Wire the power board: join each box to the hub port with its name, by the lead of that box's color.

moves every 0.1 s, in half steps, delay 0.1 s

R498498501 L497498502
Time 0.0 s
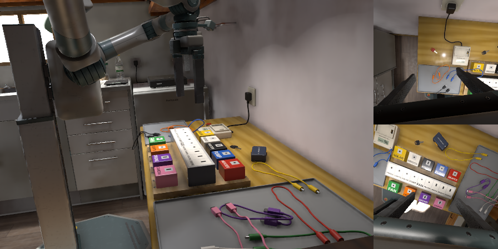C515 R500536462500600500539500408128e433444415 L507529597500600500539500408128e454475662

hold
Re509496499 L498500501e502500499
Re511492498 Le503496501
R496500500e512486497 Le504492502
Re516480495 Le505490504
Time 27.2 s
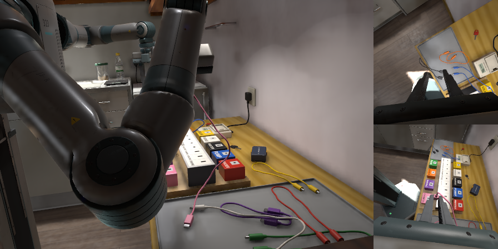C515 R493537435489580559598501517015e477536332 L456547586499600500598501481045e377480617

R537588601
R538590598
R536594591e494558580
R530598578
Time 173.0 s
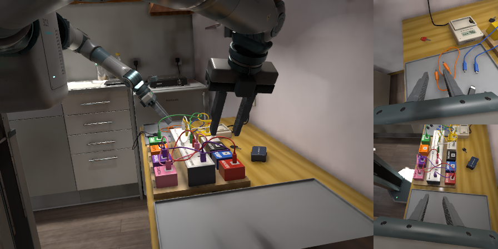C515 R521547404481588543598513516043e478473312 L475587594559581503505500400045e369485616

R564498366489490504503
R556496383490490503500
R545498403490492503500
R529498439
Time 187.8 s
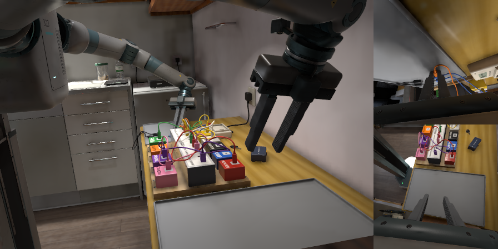C515 R533547381476590535596518521046e478473311 L483594575477569432594499467011e428501607

L499402498515498498500
L496380493524498497500
L494376474532496495500
L490386448541496494500
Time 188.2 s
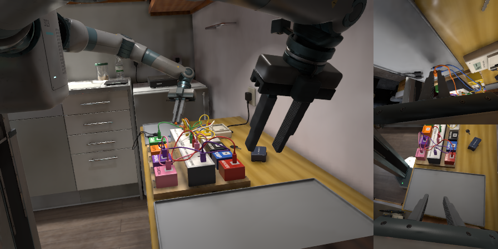C515 R533547381476590535596518521046e478473311 L483582575477574437594501467011e422493610

L487412419547496493500e469434514
L487436396550496494500e498444501
L485454381550494491500e525448492
L482464373550494491500
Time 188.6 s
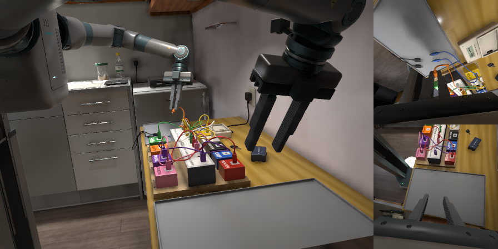C515 R533547381476590536596518521046e478473311 L482566564481588457595506470011e415481613

L481468371550494491500
L481468371548494490500
L482468373549494489500
L482468373549492489500
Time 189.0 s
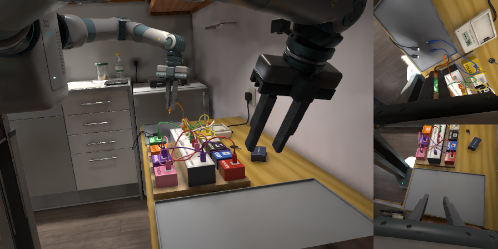C515 R533547381476590535596518521046e478473311 L479561544487598484596509475011e426474609

L482470373549492489500e681442378
L482470373548492487500e689444348
L483470378548494487500e685460322
L482470380547494486500e671466302
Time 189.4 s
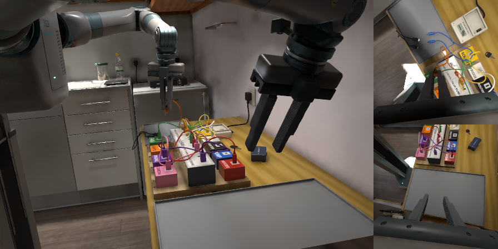C515 R533547381476590535596518521046e478473312 L477556524493599511598509481011e453465592

L481472383546494487500e652472279
L482476385546494487500e631474259
L485500393547494486500e609494250
L485536404549494485500
